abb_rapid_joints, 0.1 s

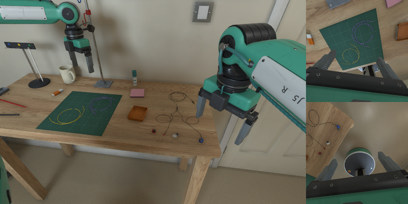R joints 97 24 -85 92 -83 98 -112, 597 -60 210, 0 0 -100, 0 -100 0, 110. L joints 5 107 -2 112 109 -88 37, 429 516 211, -4 -3 -100, 28 -96 2, 110. Torso joints 610. Camera 280 -197 513, 48 64 -60, 80 -60 0
T_ROB_R: MoveAbsJ [97.2,24.1,-85.1,91.8,-83.2,97.6,-111.5], vmax, fine, tool0;
T_ROB_R: g_MoveTo 110.0;
T_ROB_L: MoveAbsJ [5.0,106.7,-1.9,112.1,109.1,-88.0,36.9], vmax, fine, tool0;
T_ROB_L: g_MoveTo 110.0;
Set_torso [610.3];

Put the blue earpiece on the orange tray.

T_ROB_R: MoveAbsJ [97.1,24.1,-85.1,91.8,-83.3,97.5,-111.5], vmax, fine, tool0;
T_ROB_L: MoveAbsJ [12.8,102.9,-9.1,115.3,107.4,-89.6,39.4], vmax, fine, tool0;
Set_torso [611.3];
